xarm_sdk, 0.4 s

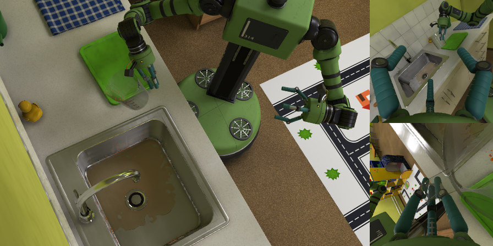R 405 -322 1085, 40 58 -71, 48 -79 -37, 16. L 405 105 1240, 7 -100 -7, -100 -7 2, 102. Camera 1121 -211 2550, -38 2 -92, -27 95 14
right.set_servo_cartesian([404.8, -322.3, 1084.9, -152.5, -36.4, 14.2])
right.set_gripper_position(129)
left.set_servo_cartesian([404.9, 104.9, 1239.7, 162.4, -85.8, -68.3])
left.set_gripper_position(850)

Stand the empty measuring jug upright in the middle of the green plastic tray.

right.set_servo_cartesian([322.8, -376.7, 1049.0, -173.0, -39.2, 23.8])
right.set_gripper_position(0)
left.set_servo_cartesian([404.2, 104.8, 1239.7, 163.0, -85.8, -68.8])
